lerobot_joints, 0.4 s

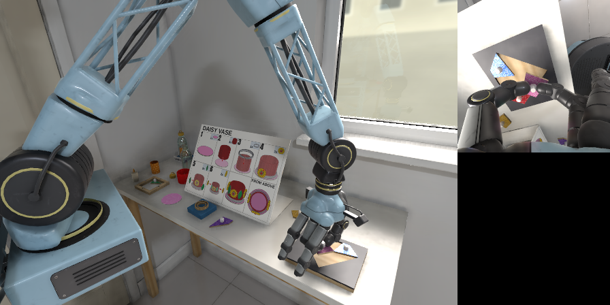R joints 17 39 -8 117 9 25 155, 589 -234 818, -1 -2 -100, -99 11 1, 10, tips 0 -19 158, 30 114 166, 0 15 160, -30 113 166. Torso joints 489. Camera 102 -534 1326, 52 76 -38, 81 -58 -6
{"j1.pos": 16.5, "j2.pos": 38.7, "j3.pos": -8.3, "j4.pos": 116.6, "j5.pos": 9.3, "j6.pos": 25.2, "j7.pos": 155.1, "grip.pos": 7, "thumb_x.pos": 0.0, "thumb_y.pos": -18.5, "thumb_z.pos": 157.6, "index_x.pos": 30.3, "index_y.pos": 113.5, "index_z.pos": 166.0, "middle_x.pos": 0.0, "middle_y.pos": 14.8, "middle_z.pos": 159.7, "ring_x.pos": -30.3, "ring_y.pos": 113.4, "ring_z.pos": 165.8, "t1.pos": 489.3}

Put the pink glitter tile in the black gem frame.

{"j1.pos": 16.5, "j2.pos": 40.2, "j3.pos": -8.2, "j4.pos": 116.4, "j5.pos": 9.2, "j6.pos": 23.9, "j7.pos": 155.5, "grip.pos": 5, "thumb_x.pos": 0.0, "thumb_y.pos": -17.8, "thumb_z.pos": 156.8, "index_x.pos": 30.3, "index_y.pos": 113.5, "index_z.pos": 166.0, "middle_x.pos": 0.0, "middle_y.pos": 12.2, "middle_z.pos": 159.1, "ring_x.pos": -30.3, "ring_y.pos": 113.4, "ring_z.pos": 165.9, "t1.pos": 489.1}
